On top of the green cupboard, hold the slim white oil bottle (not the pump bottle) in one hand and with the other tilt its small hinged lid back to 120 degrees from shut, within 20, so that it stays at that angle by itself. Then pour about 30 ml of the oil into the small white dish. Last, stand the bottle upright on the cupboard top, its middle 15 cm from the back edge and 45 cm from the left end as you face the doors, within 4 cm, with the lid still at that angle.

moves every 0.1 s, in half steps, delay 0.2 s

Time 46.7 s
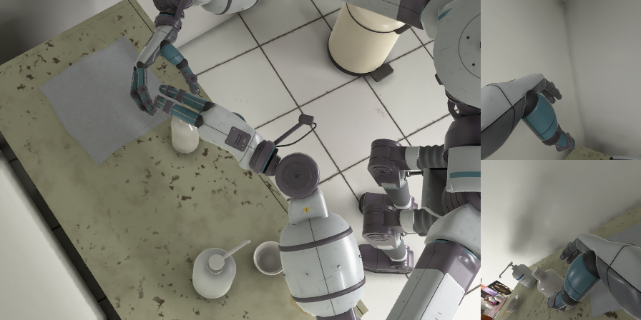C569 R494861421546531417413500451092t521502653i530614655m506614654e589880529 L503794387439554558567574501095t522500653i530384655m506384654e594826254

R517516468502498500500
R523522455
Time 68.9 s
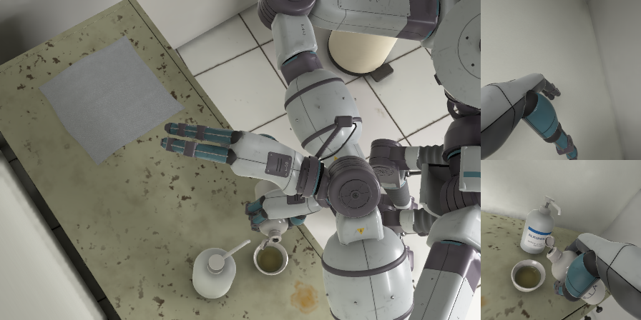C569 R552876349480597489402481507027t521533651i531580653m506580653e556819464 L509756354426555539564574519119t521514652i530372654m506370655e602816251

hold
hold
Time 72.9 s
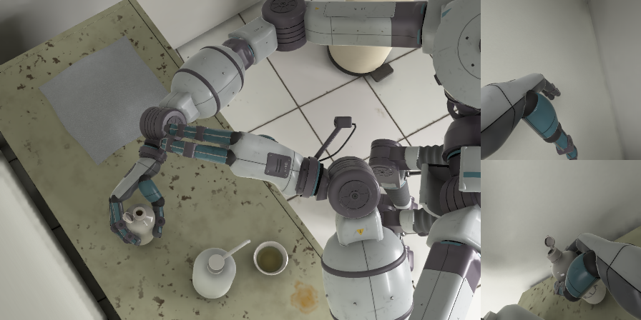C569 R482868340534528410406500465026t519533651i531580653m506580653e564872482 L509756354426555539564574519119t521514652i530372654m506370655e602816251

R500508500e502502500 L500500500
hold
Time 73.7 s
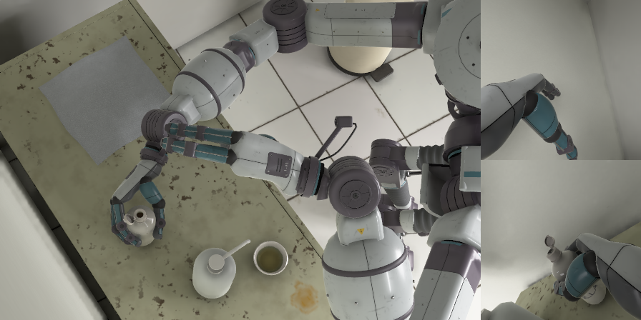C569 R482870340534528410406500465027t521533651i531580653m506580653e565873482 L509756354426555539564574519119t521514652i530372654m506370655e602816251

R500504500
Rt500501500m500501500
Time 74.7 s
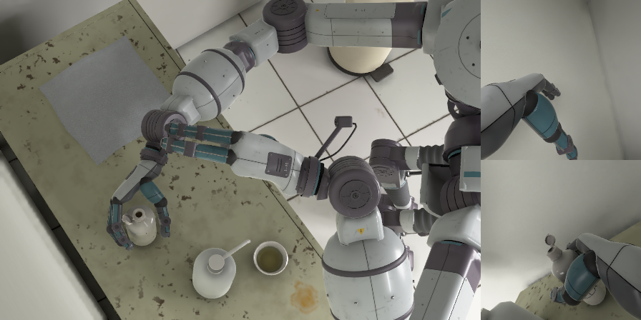C569 R482871340534528410406500465069t521512653i530602654m506601655e565873482 L509756354426555539564574519119t521514652i530372654m506370655e602816251

Rt500491500i500508500m500509500
Rt500496500i500505500
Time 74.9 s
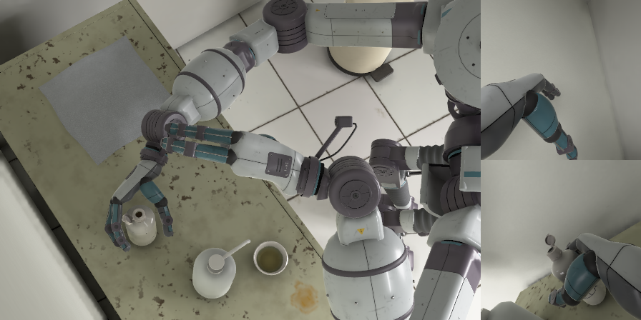C569 R482871340533528410406500465083t521505653i530609655m506609655e565873482 L509756354426555539564574519119t521514652i530372654m506370655e602816251

hold
R499498504t500499500i500503500m500503500
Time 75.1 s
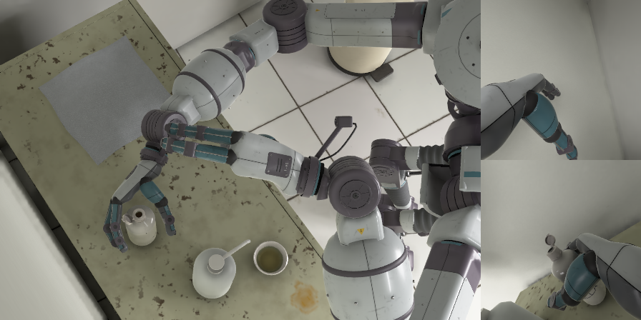C569 R482871340533528410406500465092t521501653i530613655m506613655e565873482 L509756354426555539564574519119t521514652i530372654m506370655e602816251

R497496510t500495500i500506500m500506500
R491490523t500492500i500509500m500509500
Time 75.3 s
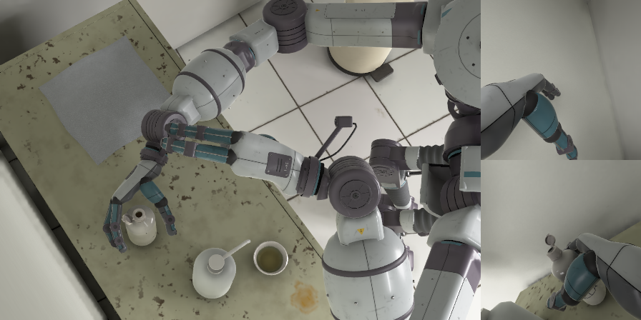C569 R482871340534528410406500465093t521501653i530614655m506614655e565873482 L509756354426555539564574519119t521514652i530372654m506370655e602816251

R486482538t500490500i500509500m500511500
R481474550t500490499i500509499m500511500
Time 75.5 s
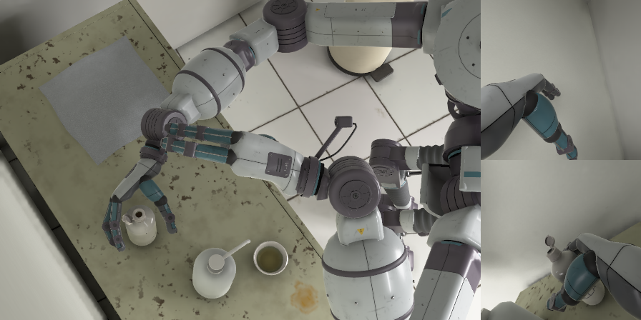C569 R481870342534528410406500465103t521496653i530620655m506619655e565873483 L509756354426555539564574519119t521514652i530372654m506370655e602816251

R480468554i500506498e502486529
R480462556e500480530
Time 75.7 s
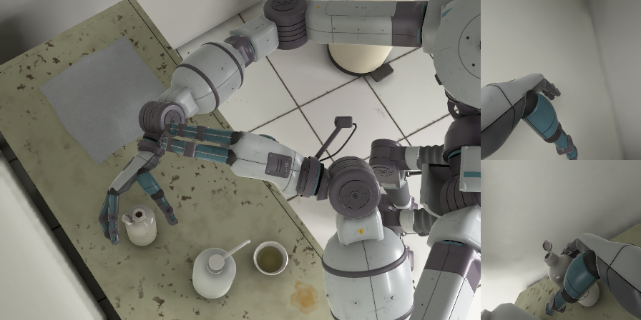C569 R480867347533528410406500465117t521489653i530627655m506627655e565873486 L509756354426555539564574519119t521514652i530372654m506370655e602816251

R479450560e500474530
R477440559i500504499e500470528
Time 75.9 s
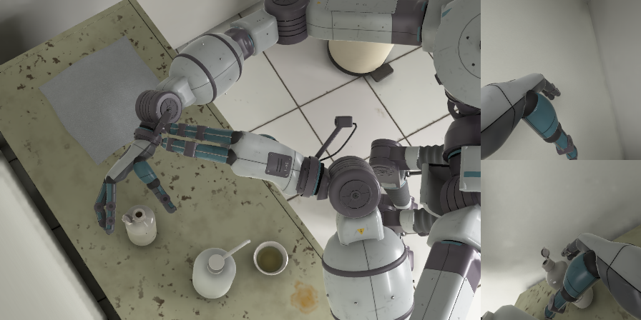C569 R477863353533528410406500465119t521487652i530626655m506630655e565871489 L509756354426555539564574519119t521514652i530372654m506370655e602816251

R477430561e498464528
R479428562e496462526
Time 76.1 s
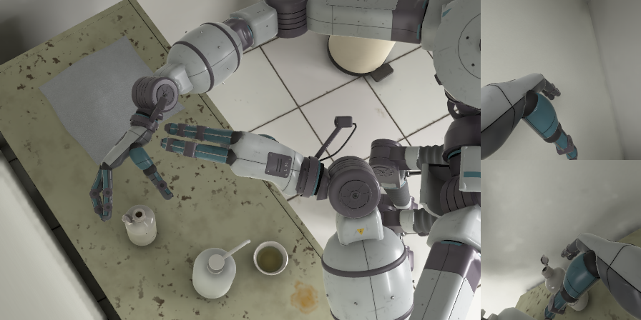C569 R475857359533528410406500465119t521486652i530625655m506630655e565867492 L509756354426555539564574519119t521514652i530372654m506370655e602816251

R479430558e497464522
R481442548e498470516
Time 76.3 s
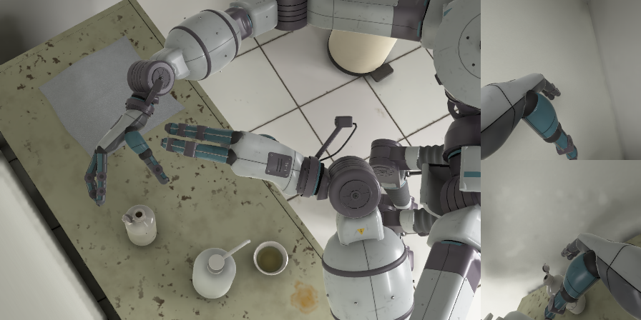C569 R473850366533528410406500465119t521486652i530628654m506630655e565863495 L509756354426555539564574519119t521514652i530372654m506370655e602816251

R487462532e499478510
R493478517e499486506
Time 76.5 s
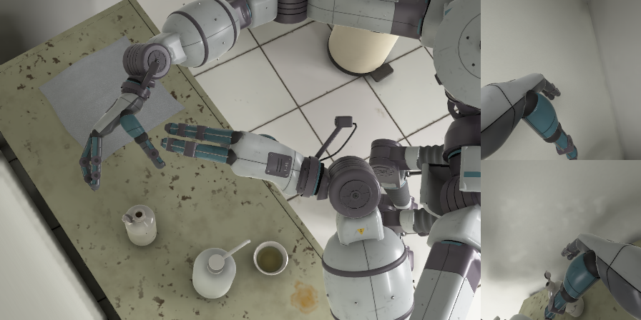C569 R471844370533528410406500465119t521486652i530628654m506630655e565862496 L509756354426555539564574519119t521514652i530372654m506370655e602816251

R497492508
hold
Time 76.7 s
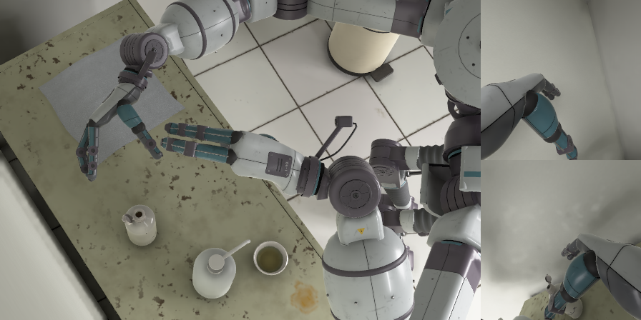C569 R470840373534528410406500465119t521486652i530628654m506630655e565858498 L509756354426555539564574519119t521514652i530372654m506370655e602816251

hold
hold
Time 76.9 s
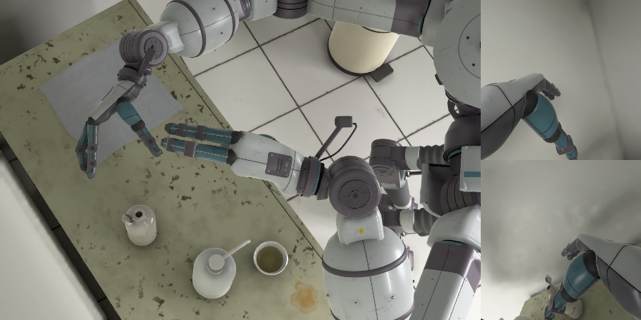C569 R470840374534528410406500465119t521486652i530628654m506630655e565858498 L509756354426555539564574519119t521514652i530372654m506370655e602816251

hold
hold
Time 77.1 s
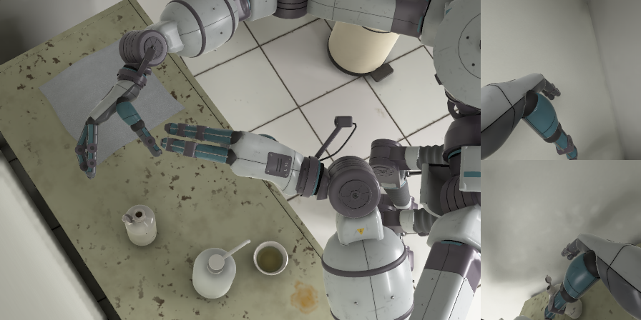C569 R470840374534528410406500465119t521486652i530628654m506630655e565858498 L509756354426555539564574519119t521514652i530372654m506370655e602816251

hold
hold
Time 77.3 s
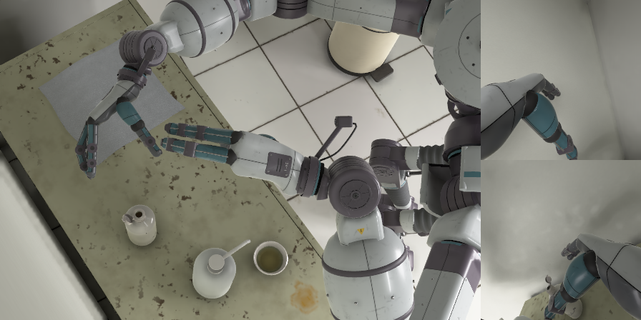C569 R470840374534528410406500465119t521486652i530628654m506630655e565858498 L509756354426555539564574519119t521514652i530372654m506370655e602816251

hold
hold
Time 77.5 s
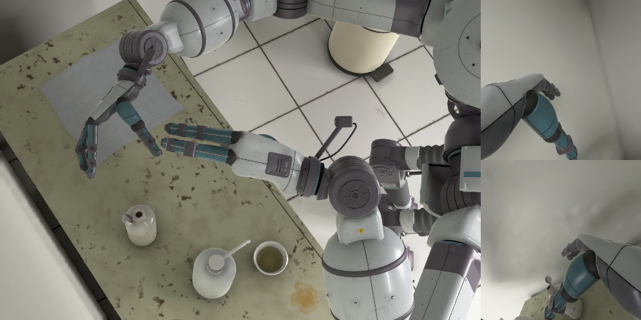C569 R470840374534528410406500465119t521486652i530628654m506630655e565858498 L509756354426555539564574519119t521514652i530372654m506370655e602816251

hold
hold
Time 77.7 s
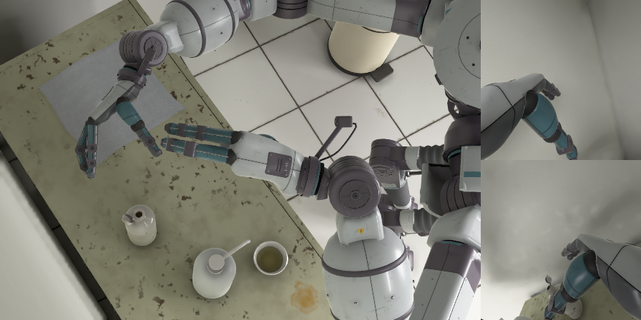C569 R470840374534528410406500465119t521486652i530628654m506630655e565858498 L509756354426555539564574519119t521514652i530372654m506370655e602816251

hold
hold
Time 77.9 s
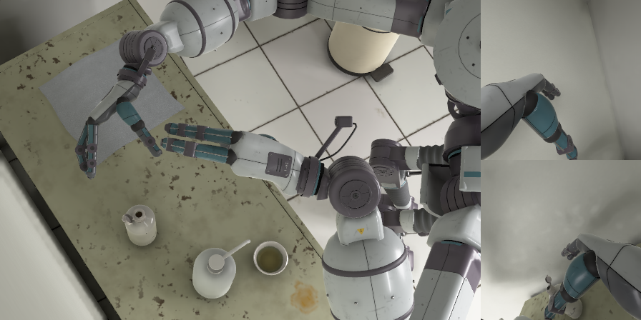C569 R470840374534528410406500465119t521486652i530628654m506630655e565858498 L509756354426555539564574519119t521514652i530372654m506370655e602816251

hold
hold
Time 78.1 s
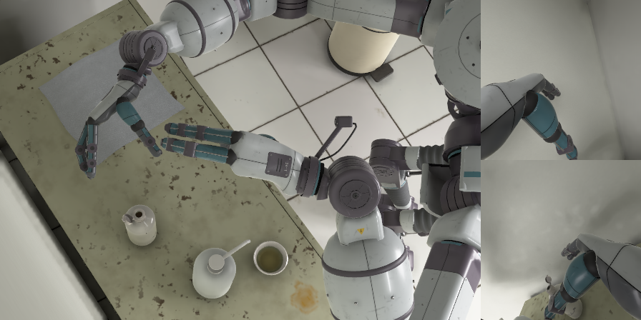C569 R470840374534528410406500465119t521486652i530628654m506630655e565858498 L509756354426555539564574519119t521514652i530372654m506370655e602816251

hold
hold
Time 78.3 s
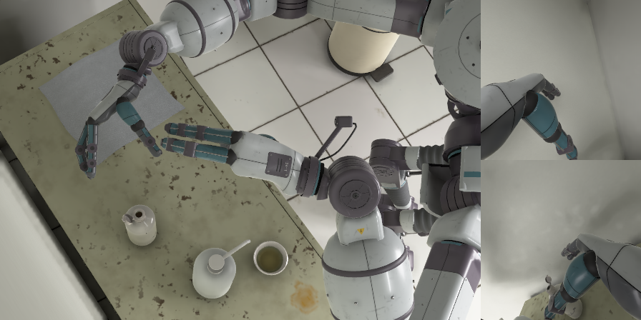C569 R470840374534528410406500465119t521486652i530628654m506630655e565858498 L509756354426555539564574519119t521514652i530372654m506370655e602816251

done
